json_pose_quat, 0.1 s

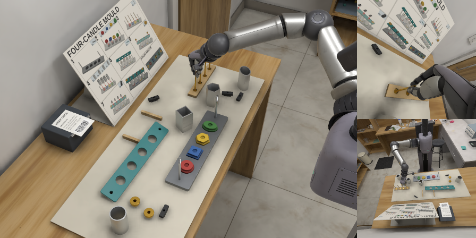R 597 -282 102, 0 0 -100, 86 -51 0, 0, tips 13 31 105, 14 46 106, 6 37 60, -8 34 53. Base. Camera 162 777 1063, 30 -63 -72, -90 -43 0
{"arm": {"position": [0.597, -0.282, 0.102], "rotation": [0.000, -0.868, -0.497, 0.002], "gripper": 0.000, "thumb": [0.013, 0.031, 0.105], "index": [0.014, 0.046, 0.106], "middle": [0.006, 0.037, 0.060], "ring": [-0.008, 0.034, 0.053]}, "base": [0.000, 0.000, 0.000]}

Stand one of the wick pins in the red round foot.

{"arm": {"position": [0.598, -0.282, 0.111], "thumb": [0.012, 0.033, 0.104], "index": [0.014, 0.043, 0.106]}}
